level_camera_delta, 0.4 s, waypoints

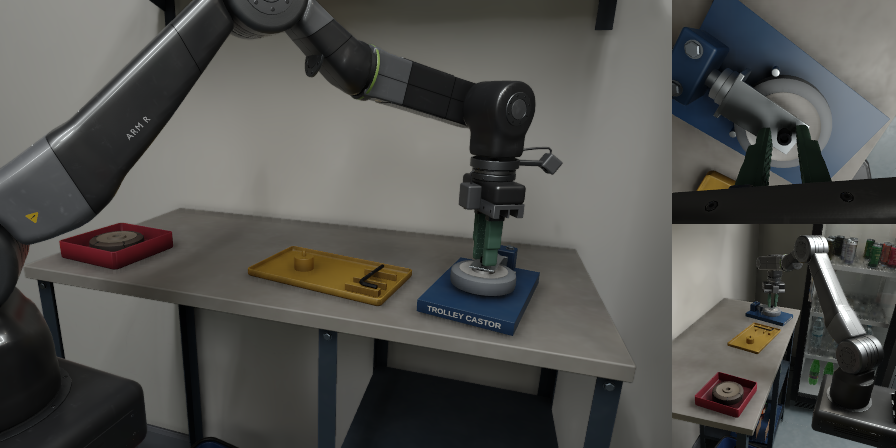R 238 246 702, 0 100 0, 17 0 -99, 22. Base. Camera 324, 0 27 96, 100 -2 0

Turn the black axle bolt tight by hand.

R501500500500508500488 B500500500
